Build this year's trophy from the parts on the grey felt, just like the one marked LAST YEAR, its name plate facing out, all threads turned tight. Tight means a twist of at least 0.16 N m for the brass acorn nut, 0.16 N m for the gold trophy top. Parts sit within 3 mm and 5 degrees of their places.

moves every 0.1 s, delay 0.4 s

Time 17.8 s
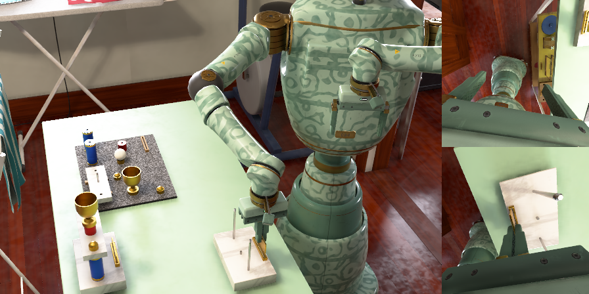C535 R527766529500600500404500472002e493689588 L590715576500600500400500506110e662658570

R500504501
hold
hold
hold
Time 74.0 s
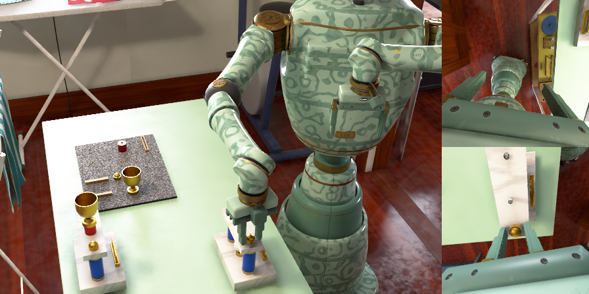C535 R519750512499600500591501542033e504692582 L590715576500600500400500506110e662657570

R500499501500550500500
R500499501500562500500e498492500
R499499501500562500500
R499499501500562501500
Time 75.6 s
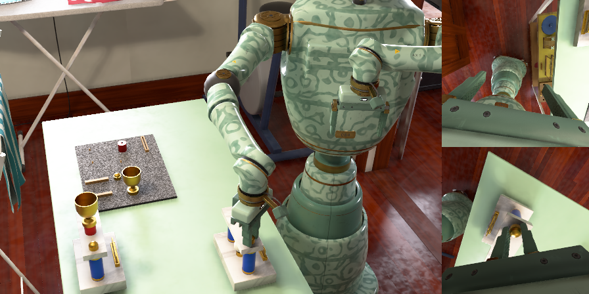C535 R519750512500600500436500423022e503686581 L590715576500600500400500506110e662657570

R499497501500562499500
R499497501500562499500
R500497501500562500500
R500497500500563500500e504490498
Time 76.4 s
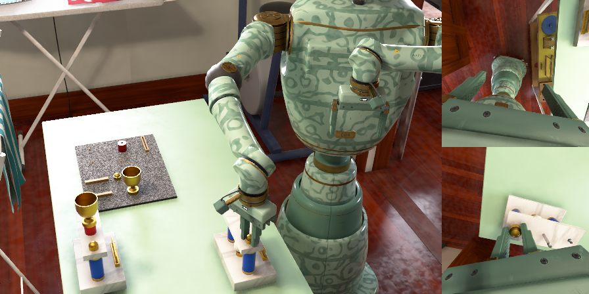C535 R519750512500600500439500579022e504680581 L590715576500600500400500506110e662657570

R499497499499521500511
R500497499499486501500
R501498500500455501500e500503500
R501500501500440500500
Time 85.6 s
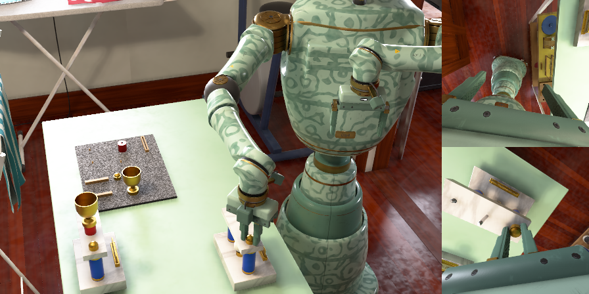C535 R519750512500600500578500438022e503690582 L590715576500600500400500506110e662657570

R499499501500563500500
R499499502501562500500
R499498502501562500500
R499498502501563500500
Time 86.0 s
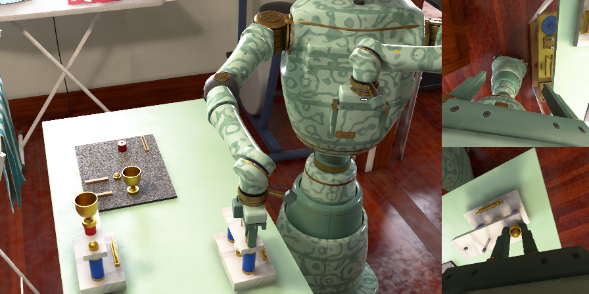C535 R519750512500600500500500400022e503688582 L590715576500600500400500506110e662657570

R499498502500562500500e501490497
R499498502500562500500
R499498501500563500500
R500498501501562500500
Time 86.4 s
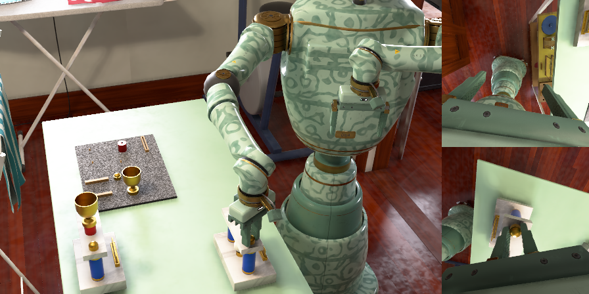C535 R519751512500600500422500438022e503686582 L590715575500600500400500506110e662657570

R500498501501562500500
R500498501500562500500e503490498
R500498501500562500500
R499497500499563500500
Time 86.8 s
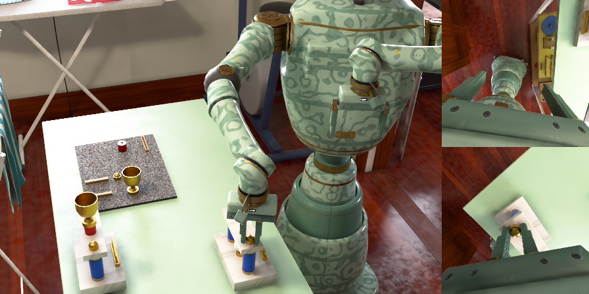C535 R519751512500600499401500511022e503682581 L590715575500600500400500506110e662657570

R499497500499559500500
R500497500499543500500
R500497499500521500511
R500497499500486500500
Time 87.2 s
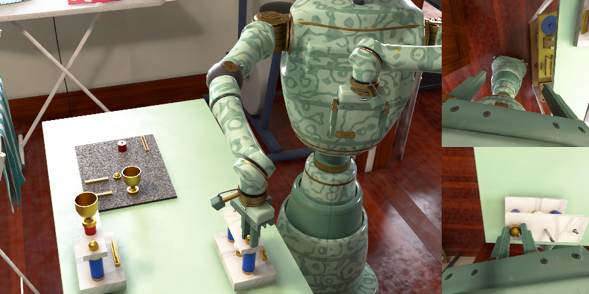C535 R519751512500600500457500590022e504679580 L590715576500600500400500506110e662657570

R500499501500456500500e498502502
R500501502500441500500
R500500501500437500500
R500500501500437500500
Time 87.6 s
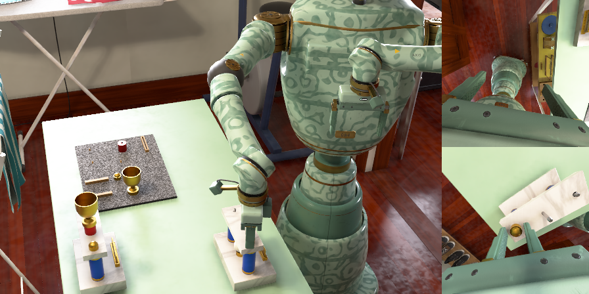C535 R519751512500600500506500600033e505678580 L590715576500600500400500506110e662657570

R500500501500438501500
R501500501500437501500e499505501
R501500501500437500500
R500500501500438500500
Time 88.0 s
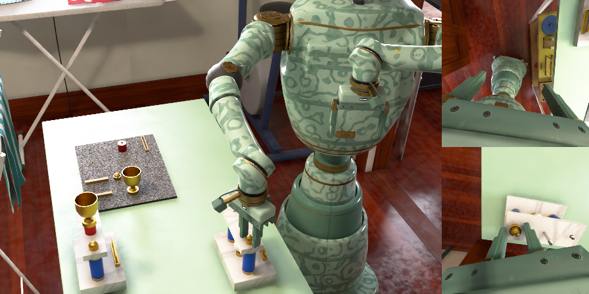C535 R519750512500600500429500570033e504680581 L590715576500600500400500506110e662657570

R500500501500438500500
R500499501500438500500
R500500501500438500500e499504501
R500500501500438500500
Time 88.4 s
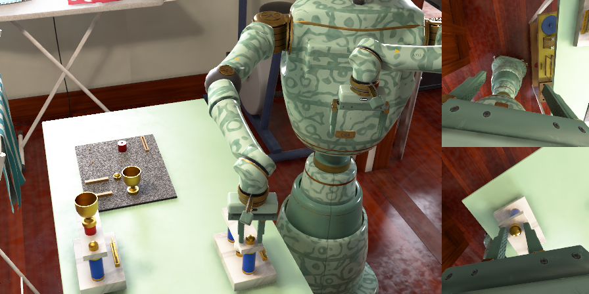C535 R519750512500600500401500487033e503683581 L590715576500600500400500506110e662657570

R500500501500437500500
R500500501500437500500
R500499500499438500500
R501500500500438500500
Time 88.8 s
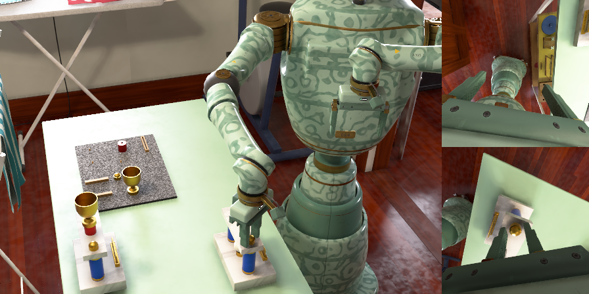C535 R519750512500600500447500415033e503686582 L590715576500600500400500506110e662657570

R500500500500438500500e501502501
R500500501500438500500
R500499500499438500500
R501500500499438500500
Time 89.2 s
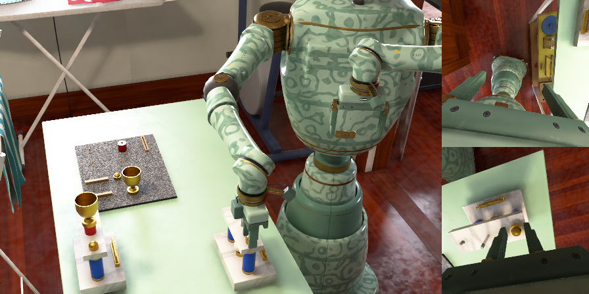C535 R519750512500600500534500406033e503689582 L590715576500600500400500506110e662657570

R500499500500441500500
R500500501500457500500
R500500501500479500467
R500499500500514500500
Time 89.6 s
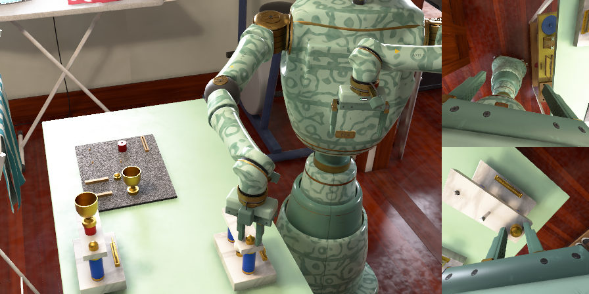C535 R519750512500600500595500468033e503691582 L590715576500600500400500506110e662657570

R500499500500544500500e499493499
R500499500500560500500
R499499500500563500500
R499499500500563500500
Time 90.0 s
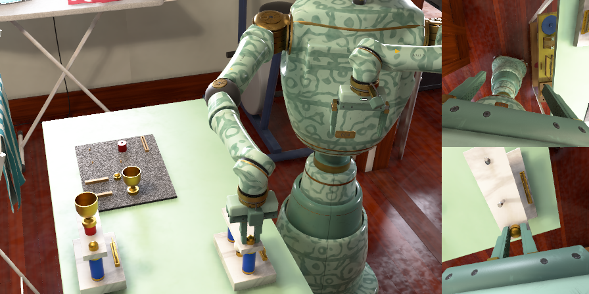C535 R519750512500600500599500517021e504693582 L590715576500600500400500506110e662657570

R499499501500563501500
R499498501500562501500
R499498501500562500500e499491499
R498498501500562500500
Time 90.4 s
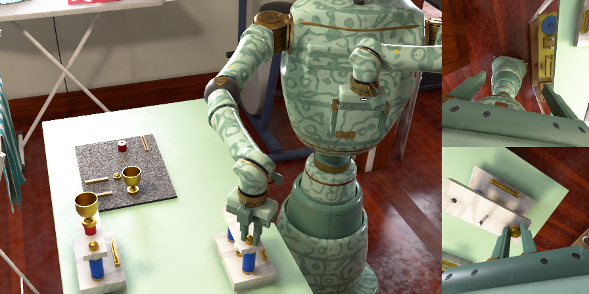C535 R519751512500600500579500438021e503690582 L590715576500600500400500506110e662657570

R498498501500562500500
R498498502501563500500
R499498502501563500500
R499498502501562500500e502490498
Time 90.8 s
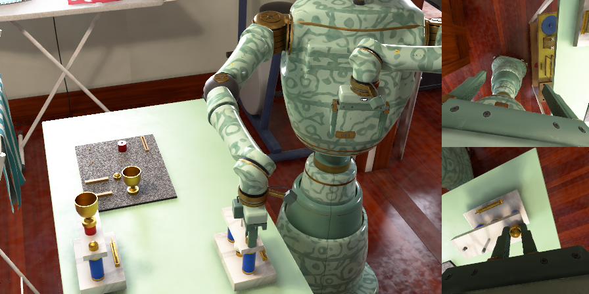C535 R520751512500600500513500401021e503688582 L590715575500600500400500506110e662657570

R499498502500562500500
R499498502500562500500
R499497502501563500500
R499497502501562500500
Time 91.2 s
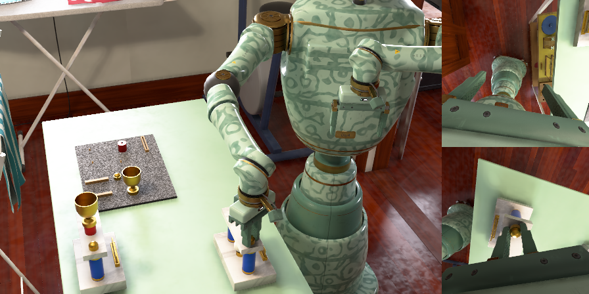C535 R519751512500600500423500436021e503686582 L590715575500600500400500506110e662657570

R500497502500563500500
R500497501500563500500e502490500
R500497501500562500500
R500497501500562500500
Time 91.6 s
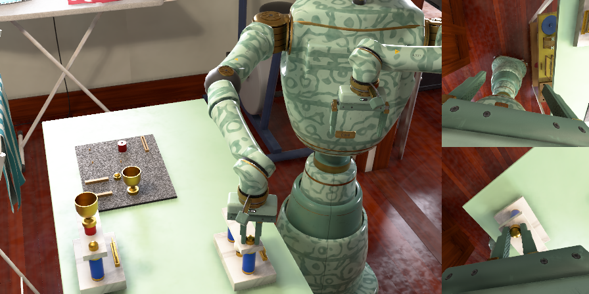C535 R519751512500600500402500519021e503683581 L590715575500600500400500506110e662657570

R500497500500557500500
R500497500499537500500
R500497500499515500500
hold
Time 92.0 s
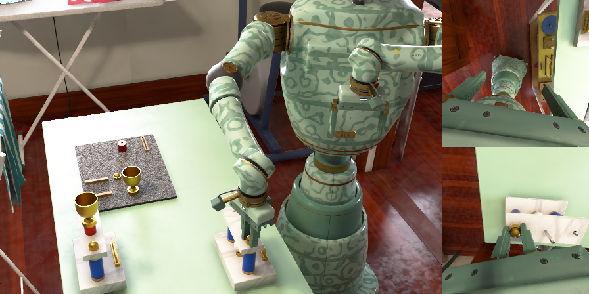C535 R519751512500600500454500589021e504680581 L590715576500600500400500506110e662657570

hold
R500497500500480500512e501498500
R501497500500460500500
R501498500500450500500
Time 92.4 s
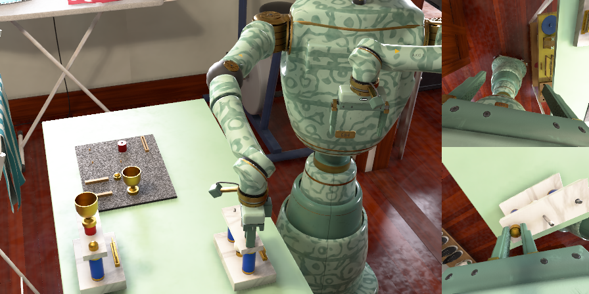C535 R519751512500600500496500600021e505679580 L590715576500600500400500506110e662657571

R500500501500450500500
R500501501500450500500
R500500501500449500500
R500500502500449500500
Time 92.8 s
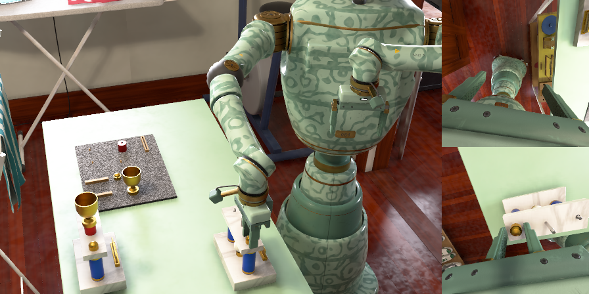C535 R519750512500600500469500595033e505678580 L590715576500600500400500506110e662657571

R500499501500451501500e499502500
R500500501500463501500
R501500501500481500467
R500500501500507500500
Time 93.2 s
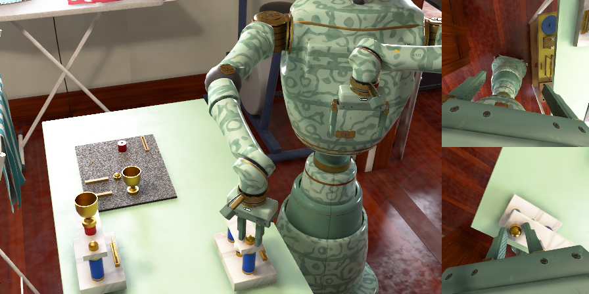C535 R519750512500600500409500542033e504682581 L590715576500600500400500506110e662657570

R500499501500528500500
R500499500500538500500
R500499500500538500500
R500499500500525500500
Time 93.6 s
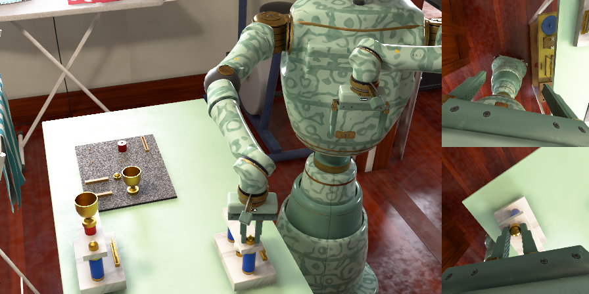C535 R519750512500600500400500500021e503683581 L590715576500600500400500506110e662657570

hold
hold
hold
hold
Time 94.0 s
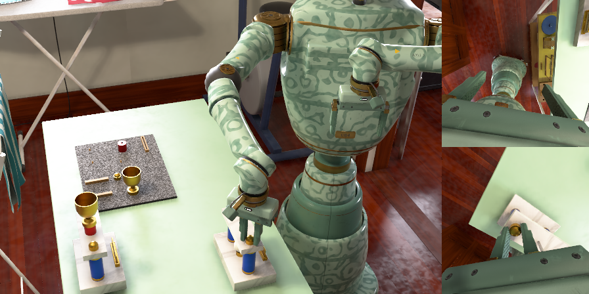C535 R519751512500600500413500548022e503682581 L590715576500600500400500506110e662657570

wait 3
R500498500500521500500
R500498500500538500500
R500498500500530500500e502494500
hold
hold
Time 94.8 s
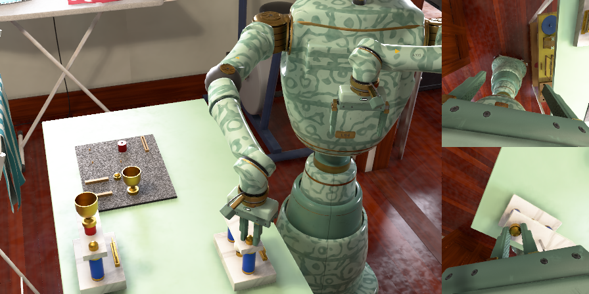C535 R519751512500600500414500551022e504681581 L590715576500600500400500506110e662657570

hold
R501499501500501500519
hold
hold
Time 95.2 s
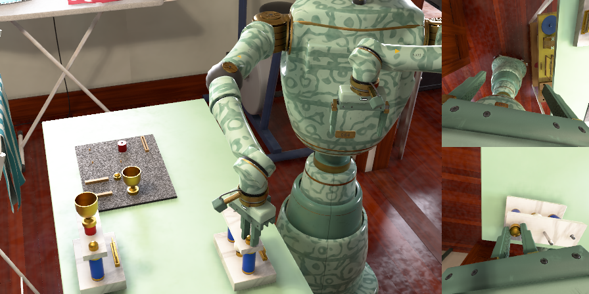C535 R519751512500600500438500578021e504680581 L590715576500600500400500506110e662657570

R500499500
R499491501
R498475503500498500500
R488466513500489500500
R470470530500476500500
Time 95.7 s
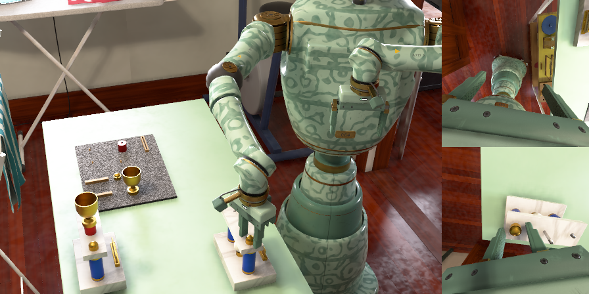C535 R519750512500600500438500579040e504680581 L590715576500600500400500506110e662657570

R456478544500466500500
R451484550501462500500
R451489551501462500503e452498548
R452492551501462500500e458501550
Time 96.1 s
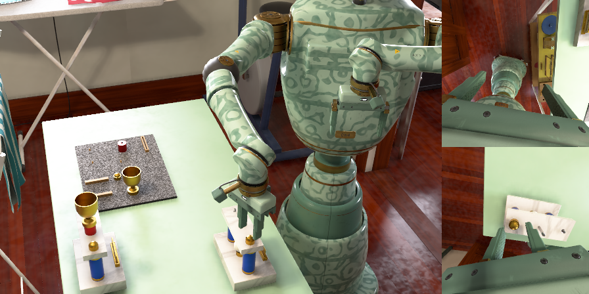C535 R518742514499600500434500575040e500675583 L590715575500600500400500506110e662657570

R451495552502462500500
R450497552502462500500
R449500552501462500500
R450502552501462500500
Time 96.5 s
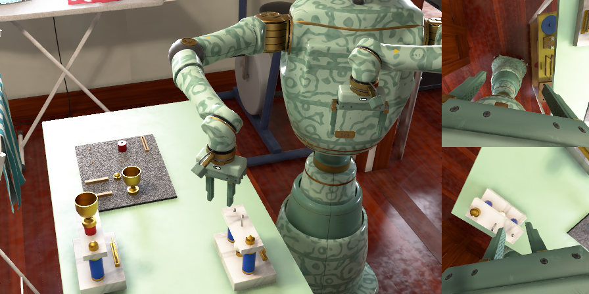C535 R499735533499600499406500533043e478672601 L590715576500600500400500506110e662657570

R450503552501462500500
R451505551501462500500
R451509551501462500500
R451512550501462500500
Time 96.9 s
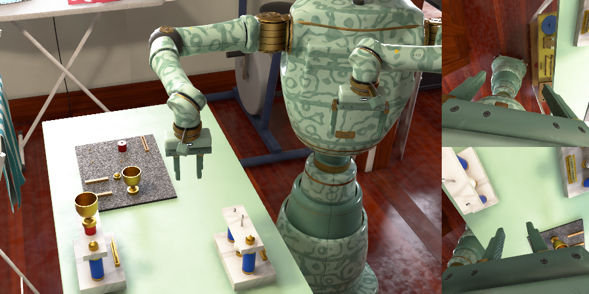C535 R482733551500600499401500486043e464675624 L590715576500600500400500506110e662657570

R451516550500462501503
R452520549500463501500
R455526547500463501500e504509533 Le500500499
R458532544500462501500e505512526
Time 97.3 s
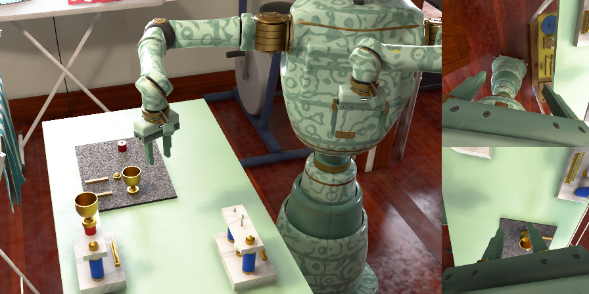C535 R459735574500600499427500432043e459679646 L590715576500600500400500506110e662657570

R463541538500462501500
R469551532500462501500
R478551522500466501500
R487543512500473501500
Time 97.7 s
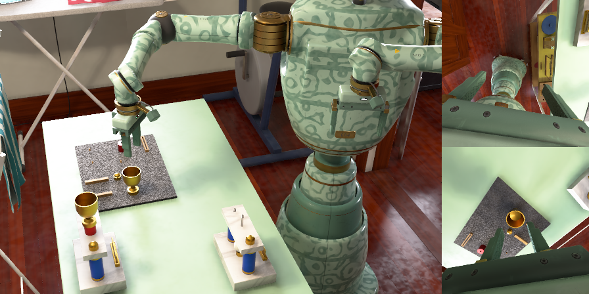C535 R439744595500600500473500404046e460682663 L590715576500600500400500506110e662657570

R495528504499483501500
R499512501
R500502500
R500499499500500501500
